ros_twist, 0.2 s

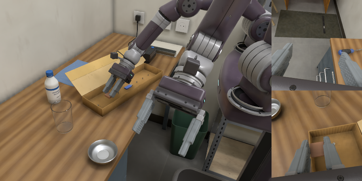R 556 114 85, 22 73 -65, 96 -29 0, 29. L 246 462 292, 14 78 -61, 99 -17 0, 93. Camera 189 767 615, 29 -77 -57, -92 -39 6

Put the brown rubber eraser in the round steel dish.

right_twist: {linear: {x: -0.118, y: 0.187, z: 0.018}, angular: {x: 0.02, y: 0.03, z: 0.03}}
right_gripper: {position: 0.019}
left_twist: {linear: {x: -0.001, y: 0.002, z: -0.001}, angular: {x: 0.00, y: 0.00, z: 0.00}}
left_gripper: {position: 0.093}
